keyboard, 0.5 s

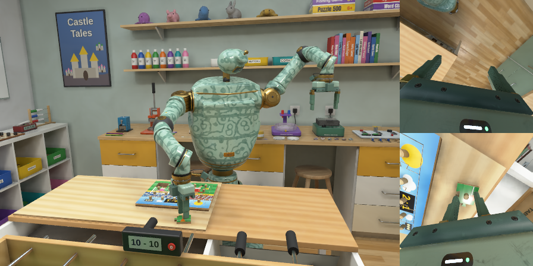R -72 515 1012, 1 100 0, 46 0 -89, 34. L 587 196 1427, 0 100 0, 99 0 16, 110. Base. Camera 555, -1 21 98, 100 2 0

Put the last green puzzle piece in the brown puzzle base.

R> f9 s1
